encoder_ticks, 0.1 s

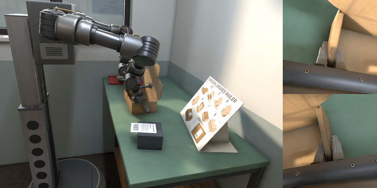R joints 80 18 -122 106 -53 -49 -9, 517 -145 881, 51 2 -86, 2 -100 -1, 12. L joints 80 6 -121 100 -63 -45 7, 510 80 880, 50 2 -87, 3 -100 0, 11. Torso joints 854. Base. Camera 204 -1137 1407, 24 89 -38, 97 -24 6
2958,2257,661,3255,1443,1496,1949,12,2954,2112,670,3188,1326,1533,2127,11,854,0,0,2048

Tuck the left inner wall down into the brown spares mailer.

2953,2258,652,3262,1458,1454,1943,4,2949,2103,661,3191,1311,1492,2151,4,855,0,0,2048
